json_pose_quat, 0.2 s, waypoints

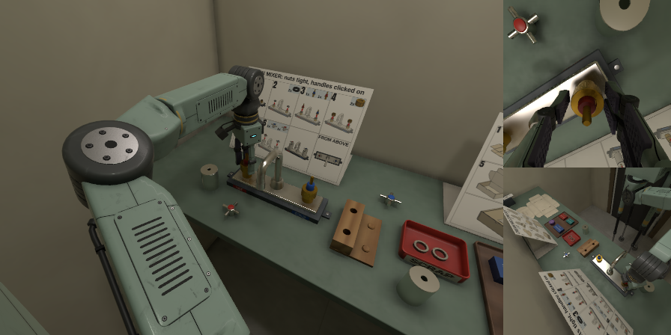R 699 346 78, 0 0 -100, 54 84 0, 48. Base. Head 31 40. Camera 229 44 524, 66 40 -64, 52 -86 0
{"arm": {"position": [0.699, 0.346, 0.078], "rotation": [0.001, -0.280, -0.960, 0.000], "gripper": 0.048}, "base": [0.000, 0.000, 0.000], "head": [0.544, 0.691]}

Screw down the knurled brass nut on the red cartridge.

{"arm": {"position": [0.699, 0.345, 0.078], "rotation": [0.001, -0.284, -0.959, 0.000], "gripper": 0.025}}
